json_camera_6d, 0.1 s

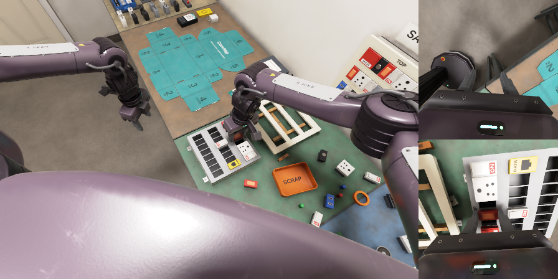R 105 -15 752, 0 46 89, -88 42 -22, 44. L -242 -70 740, 0 46 89, 30 -85 44, 56. Base. Camera 715, 0 -46 -89
{"right": {"position": [0.105, -0.015, 0.752], "rotation": [0.472, 0.783, -0.404, -0.881, 0.420, -0.216], "gripper": 0.044}, "left": {"position": [-0.242, -0.070, 0.740], "rotation": [-0.954, -0.266, 0.137, 0.299, -0.849, 0.436], "gripper": 0.056}, "base": [0.000, 0.000, 0.000]}

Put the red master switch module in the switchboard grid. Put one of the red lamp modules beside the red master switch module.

{"right": {"position": [0.105, -0.014, 0.754], "rotation": [0.471, 0.784, -0.404, -0.882, 0.418, -0.218], "gripper": 0.034}, "left": {"position": [-0.242, -0.072, 0.742], "rotation": [-0.954, -0.266, 0.136, 0.299, -0.848, 0.437], "gripper": 0.056}, "base": [0.000, 0.000, 0.000]}
